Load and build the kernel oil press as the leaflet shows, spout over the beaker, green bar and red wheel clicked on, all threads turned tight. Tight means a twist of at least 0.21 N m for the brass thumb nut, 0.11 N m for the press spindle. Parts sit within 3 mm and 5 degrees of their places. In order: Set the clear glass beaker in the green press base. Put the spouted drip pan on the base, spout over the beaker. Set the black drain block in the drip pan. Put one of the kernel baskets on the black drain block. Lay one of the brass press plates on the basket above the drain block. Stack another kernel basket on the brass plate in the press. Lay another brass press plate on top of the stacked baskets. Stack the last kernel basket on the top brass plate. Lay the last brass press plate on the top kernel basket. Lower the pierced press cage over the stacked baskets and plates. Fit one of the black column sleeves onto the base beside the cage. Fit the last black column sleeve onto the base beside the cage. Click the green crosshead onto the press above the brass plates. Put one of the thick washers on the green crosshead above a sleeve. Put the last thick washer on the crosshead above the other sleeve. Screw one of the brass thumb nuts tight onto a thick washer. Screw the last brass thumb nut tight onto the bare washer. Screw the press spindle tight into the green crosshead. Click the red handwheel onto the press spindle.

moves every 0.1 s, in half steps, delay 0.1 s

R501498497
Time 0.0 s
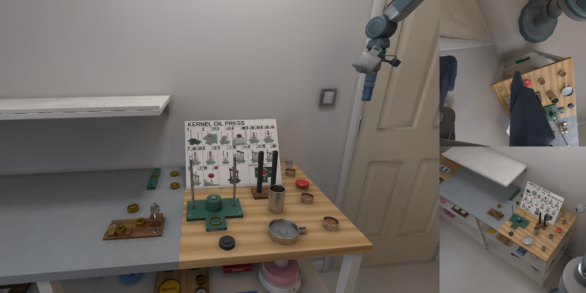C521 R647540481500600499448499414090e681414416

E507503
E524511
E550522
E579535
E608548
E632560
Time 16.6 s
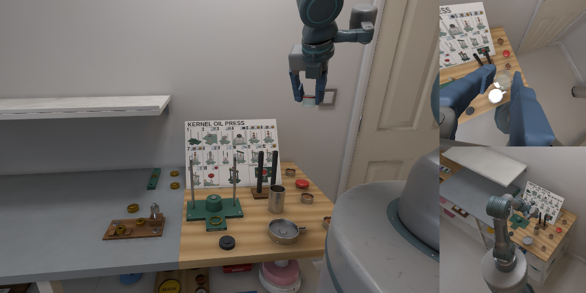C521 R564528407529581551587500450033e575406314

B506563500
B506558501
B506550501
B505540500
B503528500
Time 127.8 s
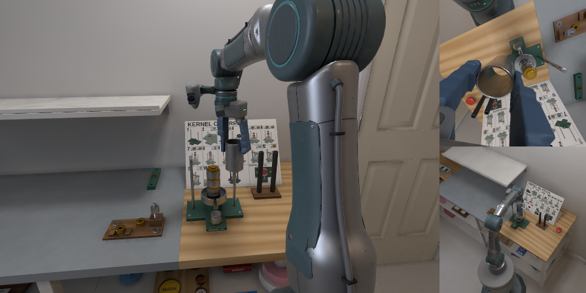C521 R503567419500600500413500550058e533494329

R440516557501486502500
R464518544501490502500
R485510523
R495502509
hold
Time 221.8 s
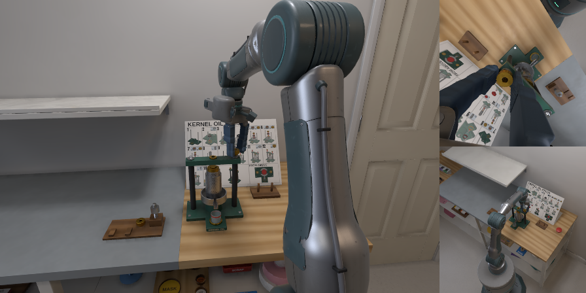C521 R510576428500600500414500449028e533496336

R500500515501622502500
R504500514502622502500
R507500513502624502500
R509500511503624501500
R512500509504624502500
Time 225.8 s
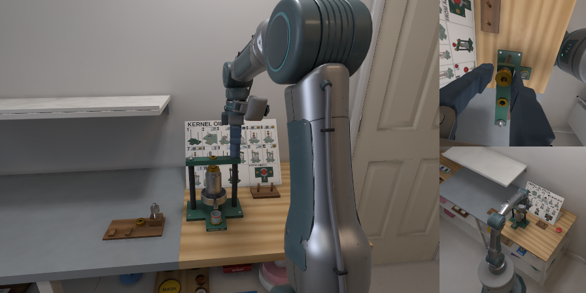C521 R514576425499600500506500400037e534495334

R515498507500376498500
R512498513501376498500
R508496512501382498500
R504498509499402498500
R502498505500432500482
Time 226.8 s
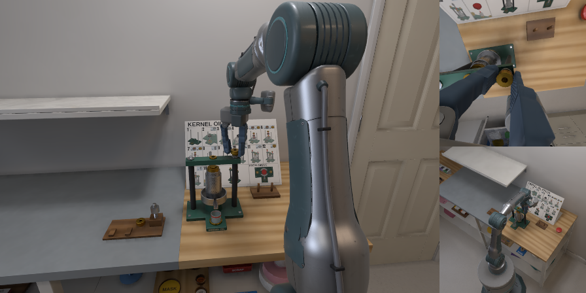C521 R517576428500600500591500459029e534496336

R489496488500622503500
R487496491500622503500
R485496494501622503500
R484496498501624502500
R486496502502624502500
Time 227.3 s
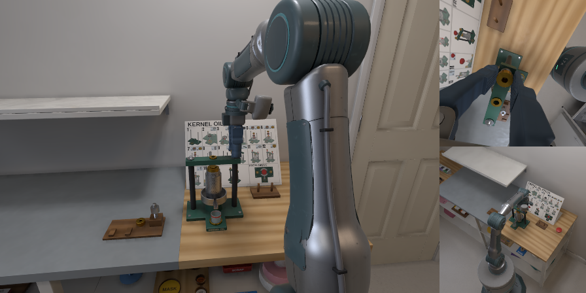C521 R514576426500600500505500400028e534495334

R487496505503622504500
R488496508503622503500
R490496510504622502500
R493496512502622501500
R498496513502622501500
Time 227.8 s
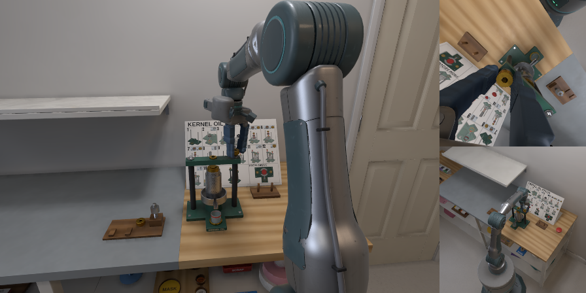C521 R510577428500600500413500451028e533496336

R501496513502622501500
R504496512502622500500
R506496511502624502500
R510496509503624501500
R512496506503622500500
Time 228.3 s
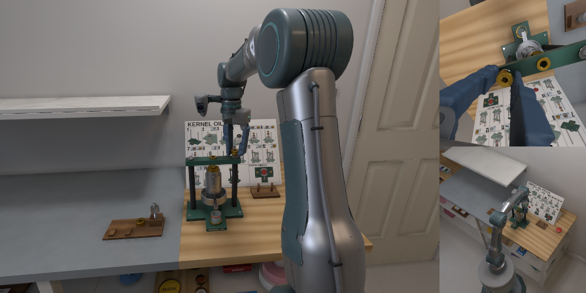C521 R510577431500600500417500556028e532497340

R514496505503622500500
R515496502503622499500
R515496498502622499500
R514496495502622500500
R515496492502624500500
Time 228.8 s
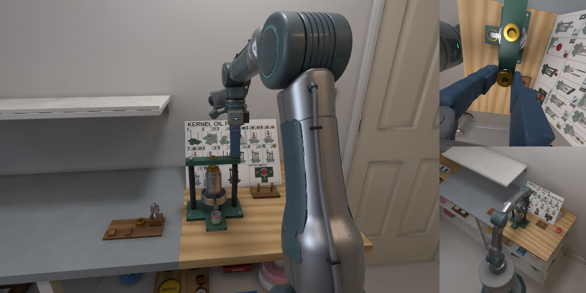C521 R514577433500600499513501599028e533498341

R513496489502620499500
R509496489502598499500
R505496491501570499500
R503496492501538498500
R502496496501514498500
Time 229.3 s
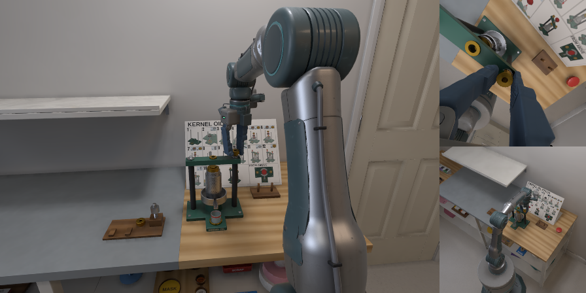C521 R517577431499600499587501549028e534497339

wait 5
R501494498
hold
hold
R500494500501476498510
R498494504501446498508
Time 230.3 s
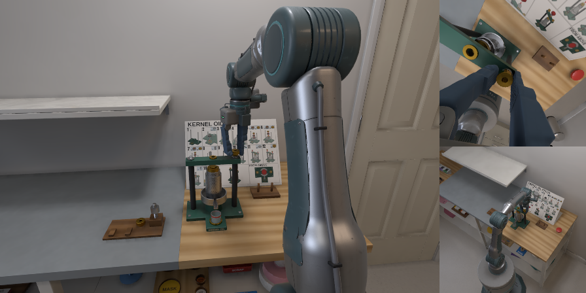C521 R517577431500600499590501544028e534497339

R495496509501414498500
R490498510500392500500
R487498506499380499500
R485498502499378498500
R485498499500378500500
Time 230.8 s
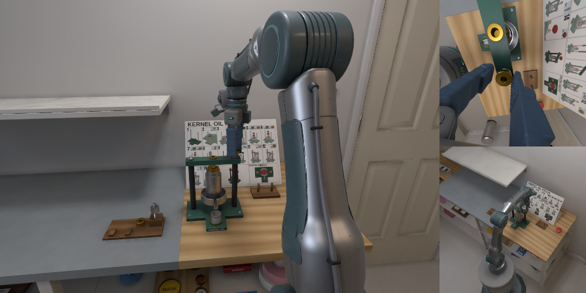C521 R514576433501600500523500597037e533498341

R486498497500378500500
R485498492500378500500
R485498488500378500500
R488498485498378499500
R492498483499378499500
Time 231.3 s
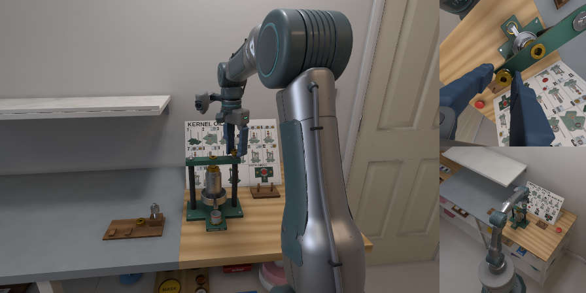C521 R510576432501600501424499564037e532497340

R497498481499378498500
R501496480497378499500
R505496481498376498500
R506498484498376500500
R510498484498378500500
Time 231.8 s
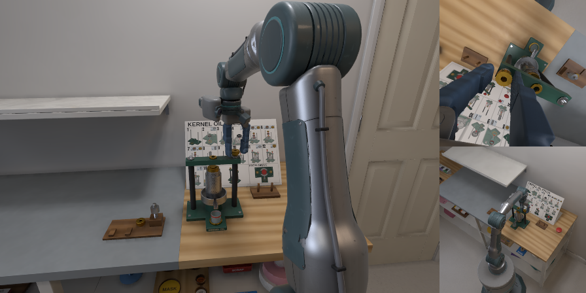C521 R510576428500600501408500460037e532496336

R512498486498378499500
R515498489500378497500
R517498493500378497500
R518498496499378498500
R518498498500378498500
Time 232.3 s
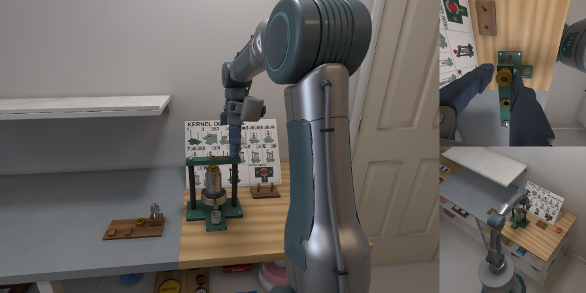C521 R513576425499600500494500400037e534495334

R518498502500378498500
R515496506501378498500
R512496511500378500500
R508498512500382500500
R506498511502402499500
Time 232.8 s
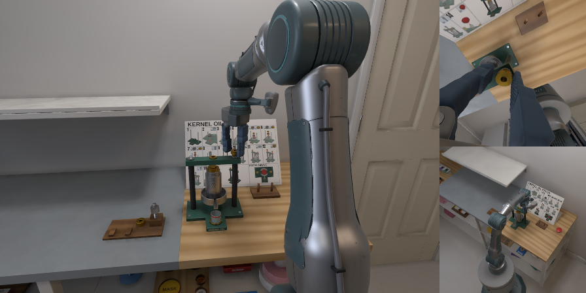C521 R517576428499600499587500450037e535496335

R501498506502432499482
R499498498502486499500
R497498494500538500500
R496498488500582500500
R495498487500608502500
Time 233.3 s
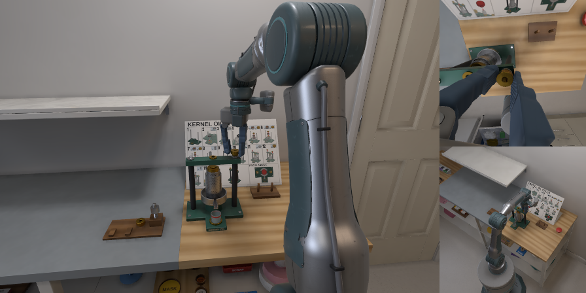C521 R517576428500600499595500467028e534496336

R492498486501620502500
R489498488501624502500
R486498491500624503500
R485498495501622503500
R486498499501622502500
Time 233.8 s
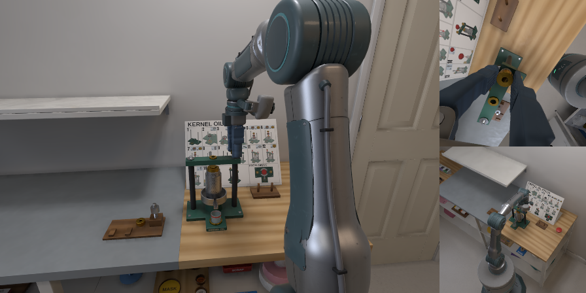C521 R514577426500600500515500401028e534495334

R486498502502622502500
R487498505503622503500
R488498508504622503500
R492496509502624503500
R494496511503624503500
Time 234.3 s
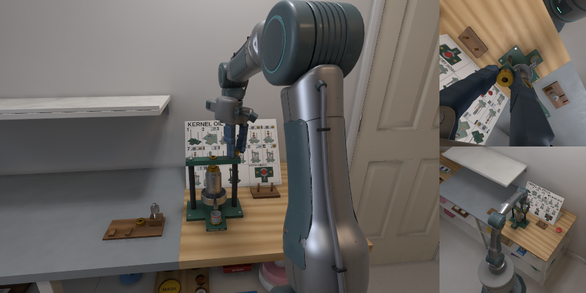C521 R511577427500600500419500442028e533496336

R498496513504622502500
R501496513502622500500
R504496512502622502500
R506496511502622502500
R508496509503622501500
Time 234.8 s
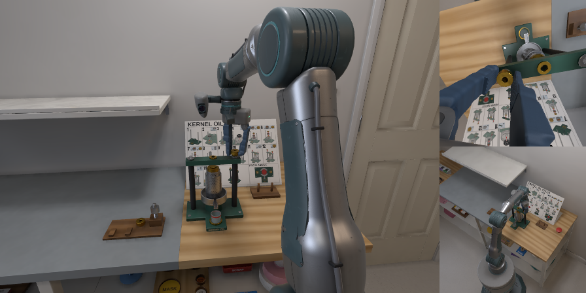C521 R510577431500600500412500547028e532497339

R513496508503624500500
R514496505503624500500
R515496501502622501500
R515496498502622501500
R516496495502622500500
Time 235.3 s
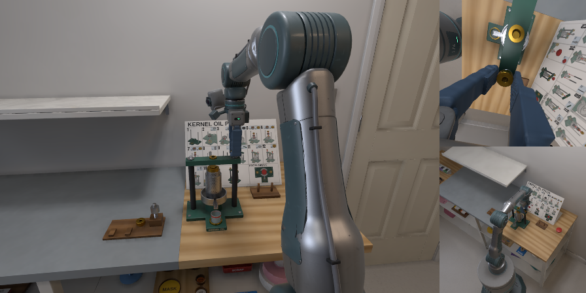C521 R513577433500600499503501600028e533498341

R515496492502622500500
R513496490502618499500
R509498489502598499500
R505498491501572499500
R505496493501538498500
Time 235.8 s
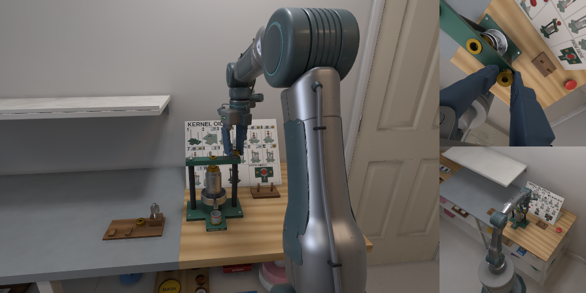C521 R516577431499600499585501553028e534497339

R502496496501514498500
hold
hold
R501496503501474498510
R500496504501446498509
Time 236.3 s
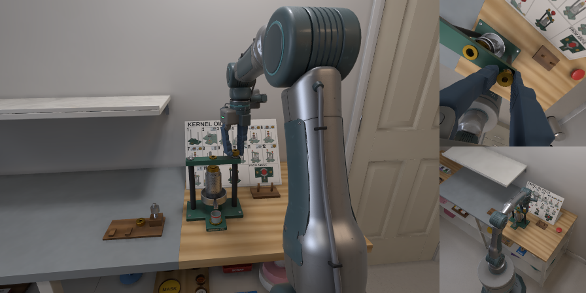C521 R517577431500600499590501544028e534497339

R495496509501414498500
R491498508500392497500
R487498507499380499500
R483498503500378500500
R483498499500376500500
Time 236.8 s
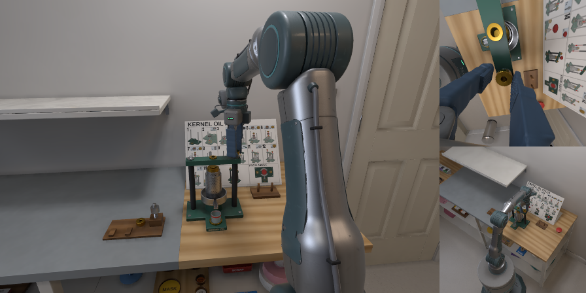C521 R514577433501600500524500597037e533498341

R483498496500376500500
R485498492500378500500
R488498487500378500500
R491498485498378499500
R492496483499378499500
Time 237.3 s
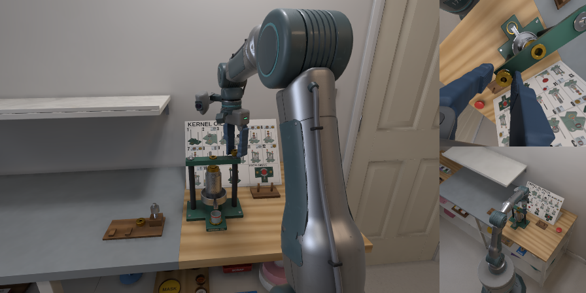C521 R510577432501600501423500564037e532497340

R495498482499378498500
R499498481497378499500
R503498481498378498500
R507498482498378500500
R510498484500378500500
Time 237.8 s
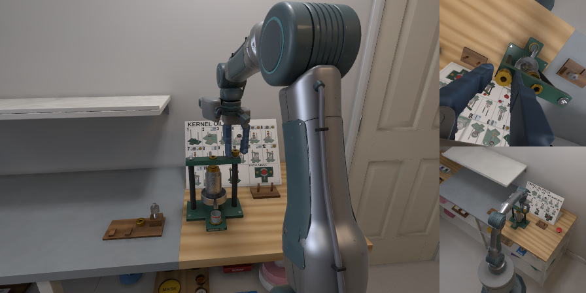C521 R510577428500600501408500460037e532496336

R514496487498378499500
R516498490500376497500
R517498492500376497500
R517498494499378498500
R518496498500378498500
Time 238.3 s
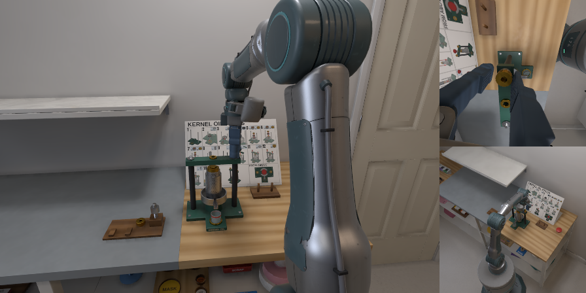C521 R513577425499600500495500400037e534495334

R518498504500378498500
R514498508501378498500
R511498510501378498500
R509498511501380498500
R506498511502402499500
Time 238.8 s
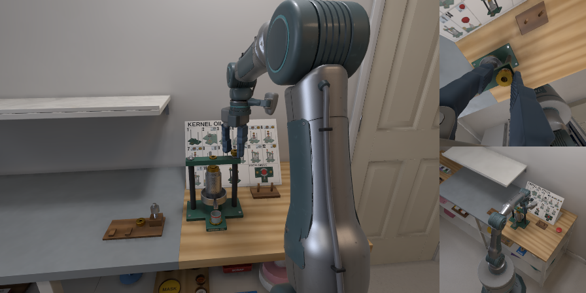C521 R517577427499600499587500450037e534496335

R501498508500432500482
R500498500500486500500
R499496492502538500500
R496496486502582500500
R492496485500608502500
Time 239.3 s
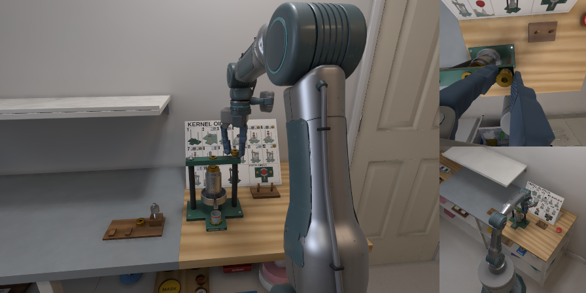C521 R517577428500600500595500468029e534496336

R489496485501622502500
R488496487501624502500
R487496491500622503500
R485496494501622503500
R484496498501622502500
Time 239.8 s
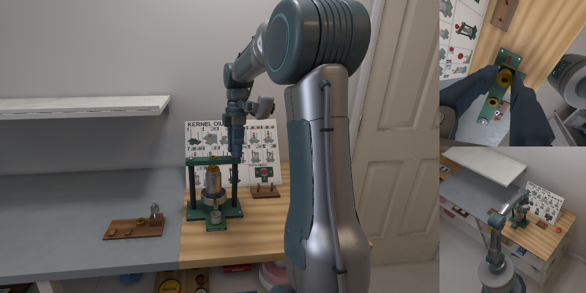C521 R514577426500600500516500401028e534495334

R484496501502622502500
R487496505502622502500
R488496507503624503500
R490496510504624502500
R492496512503622503500
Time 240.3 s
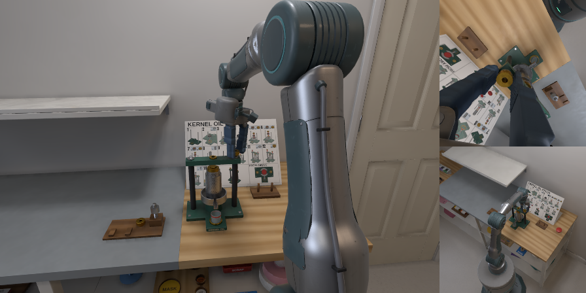C521 R511577427500600500419500442028e533496336

R497496514502622501500
R500496515502622501500
R504496514502622500500
R507496513502622502500
R511496510503622501500
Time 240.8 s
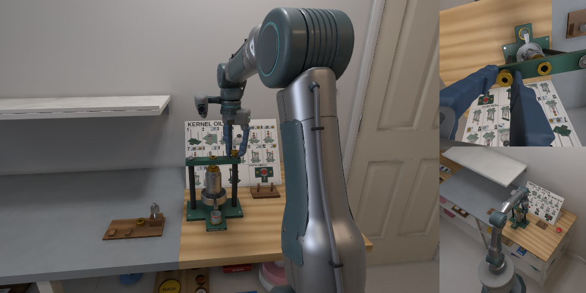C521 R510577431500600500411500547028e532497339

R513496508503622500500
R514496505503622500500
R517496502503624499500
R517496499504624501500
R516496495504622500500
